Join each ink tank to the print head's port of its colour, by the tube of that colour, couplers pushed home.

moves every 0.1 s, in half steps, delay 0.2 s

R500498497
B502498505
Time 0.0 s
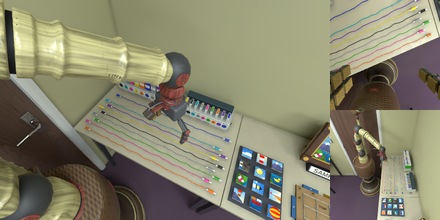C553 R506631324500600500567500426132e424519274

B508492517
B516483534
B523476549
B528471560
B531468567
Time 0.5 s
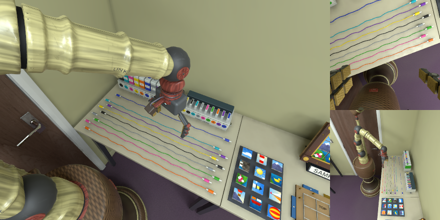C553 R509631335500600500575500434132e432520276

B533468570
R493494498 B531469567
B527473558
B522478546
B515485531
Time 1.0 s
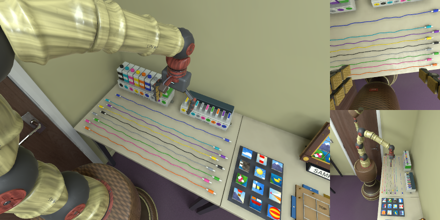C553 R511631357500600500587500452132e449519283

B506493514
hold
hold
hold
hold
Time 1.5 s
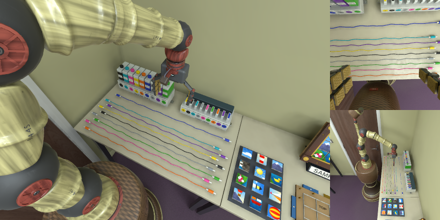C553 R510631362500600500590500457132e452519284

hold
hold
hold
hold
hold
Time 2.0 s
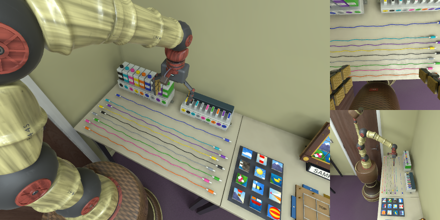C553 R510631362500600500590500457132e453519285

R482510514500492500460
R465526532501482502460
R448538547503472501460
R441542555503468501500
R433544557503466501460
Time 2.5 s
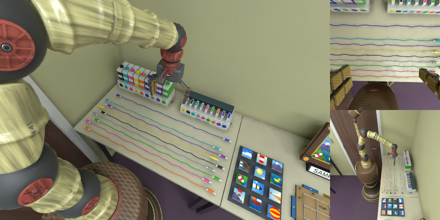C553 R504636368500600500595500468129e453520289

R431546558505466502460
R432548560505464502460
R432548560505464502460
R433548562504464503460
R433548562504464503460
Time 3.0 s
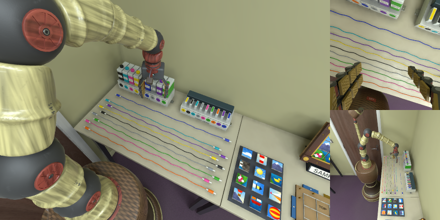C553 R484651386499600502600501503082e453524301

R433548562505464502460
R432548560505464502460
R432548560504464503464
R433548562504464503500
R433548562505464502500
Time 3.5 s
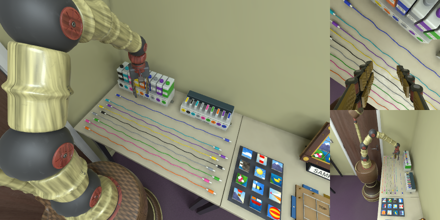C553 R465665403497600503594502535037e451531317

R433546562505464502500
R432546560504464503500
R432548560504464503500
R433548562505464502500
R433548562505464502500
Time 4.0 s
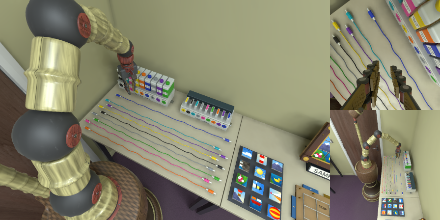C553 R447679420495600503577502564024e446542334

R433546562505466504500
R433546562505466504500
R437544560505466502500
R443542555505468502500
R454532542505474502500
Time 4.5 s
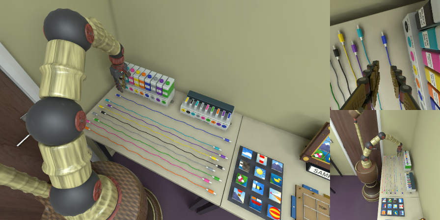C553 R430691435493600503556501583023e438556350

R468522530503482501500
R485508515503490501500
R496500502
hold
hold
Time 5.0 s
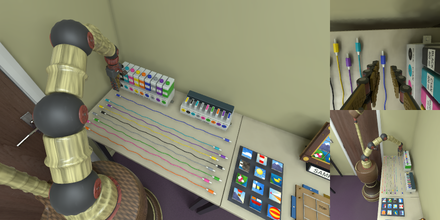C553 R423697443492600504543500590024e435563356

hold
hold
R502494499
R503492496
hold
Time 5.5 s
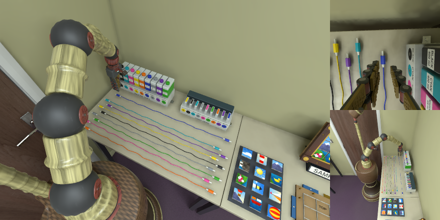C553 R423697443492600504543500590024e435563356

hold
hold
R500518496
R501540493
R502556490
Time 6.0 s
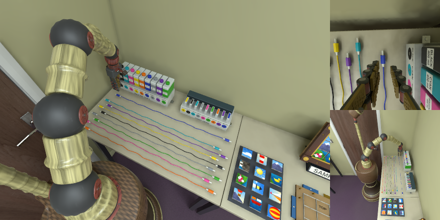C553 R423698442492600504543500590024e435564356

R501554493
R500548491
R501538493
R502530495
R501520497
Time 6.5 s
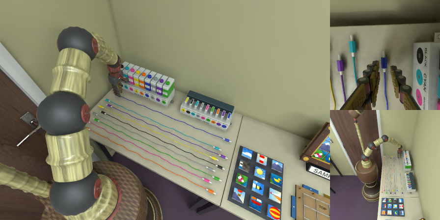C553 R423713441492600504543500590024e434571360

R501508497
hold
hold
hold
hold
hold
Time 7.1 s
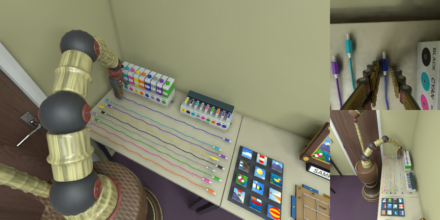C553 R423716441492600504543500590024e434573361

R501496497500500500476
hold
hold
hold
hold
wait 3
